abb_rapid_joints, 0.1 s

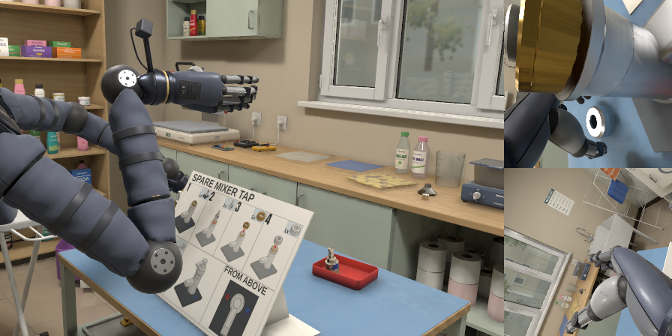R joints 45 16 -21 142 -3 -96 127, 522 -141 504, 79 60 11, 61 -78 -16, 96, tips 15 -12 123, 21 106 124, 4 106 125, -13 107 122, -28 104 102. L joints 79 44 -109 78 71 -18 -22, 670 244 42, 42 23 -88, -48 88 1, 77, tips 15 -1 124, 24 -93 125, 6 -92 125, -10 -40 66, -21 -40 59. Torso joints 737. Base. Camera 81 -1023 527, 49 85 -21, 87 -49 3
T_ROB_R: MoveAbsJ [45.4,16.0,-21.1,141.7,-3.2,-95.6,126.9], vmax, fine, tool0;
T_ROB_R: g_MoveTo 96.0;
T_ROB_R: Set_thumb [14.9,-12.1,123.1];
T_ROB_R: Set_index [21.1,105.6,124.2];
T_ROB_R: Set_middle [4.0,106.3,125.3];
T_ROB_R: Set_ring [-12.5,106.7,121.6];
T_ROB_R: Set_little [-28.1,104.4,102.2];
T_ROB_L: MoveAbsJ [79.1,44.0,-108.7,77.8,71.3,-18.3,-22.4], vmax, fine, tool0;
T_ROB_L: g_MoveTo 76.6;
T_ROB_L: Set_thumb [15.3,-0.9,124.2];
T_ROB_L: Set_index [24.0,-92.5,125.4];
T_ROB_L: Set_middle [6.3,-92.5,125.4];
T_ROB_L: Set_ring [-9.9,-40.4,65.7];
T_ROB_L: Set_little [-21.2,-39.6,59.1];
Set_torso [737.1];
Set_base [0.0,0.0,0.0];

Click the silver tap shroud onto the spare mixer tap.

T_ROB_R: MoveAbsJ [45.7,15.9,-21.0,141.7,-3.0,-95.9,126.8], vmax, fine, tool0;
T_ROB_L: MoveAbsJ [78.1,42.3,-109.9,73.9,76.3,-15.9,-27.3], vmax, fine, tool0;
T_ROB_L: g_MoveTo 76.5;
T_ROB_L: Set_thumb [16.0,-0.2,124.0];
T_ROB_L: Set_index [24.0,-93.2,125.3];
T_ROB_L: Set_middle [6.4,-93.1,125.4];
T_ROB_L: Set_ring [-9.9,-40.4,65.8];
T_ROB_L: Set_little [-21.6,-39.5,58.5];
Set_torso [735.6];
